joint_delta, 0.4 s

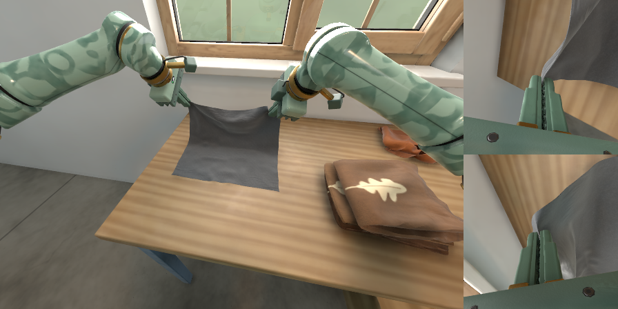R joints 110 20 -68 90 93 -95 -3, 699 -20 917, 55 31 -77, -81 -3 -59, 2. L joints 121 51 -81 98 -132 89 -69, 703 253 919, 59 -11 -80, -81 -1 -59, 2. Torso joints 102. Base. Head 12 43. Camera 269 17 1133, 71 15 -68, 20 -98 0

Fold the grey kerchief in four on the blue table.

R471468508410433564415498 L464456501412492439486498 B500500500
